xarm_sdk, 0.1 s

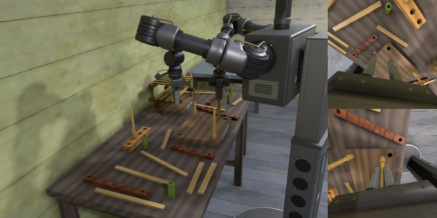R 399 -126 159, 1 0 -100, -89 -47 -1, 12. L 453 199 233, -1 0 -100, 71 -70 -1, 32. Base. Camera -342 1257 715, 59 -72 -37, -78 -62 -6
right.set_servo_cartesian([398.6, -126.2, 158.9, -179.6, 0.0, -62.3])
right.set_gripper_position(94)
left.set_servo_cartesian([453.1, 198.6, 233.2, -179.6, 0.3, 45.3])
left.set_gripper_position(248)
base.move(0.0, 0.0, 0.0)

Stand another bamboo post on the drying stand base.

right.set_servo_cartesian([369.3, -142.7, 155.8, -180.3, -0.2, -63.8])
right.set_gripper_position(1)
left.set_servo_cartesian([500.9, 227.8, 230.0, -180.0, 0.1, 43.8])
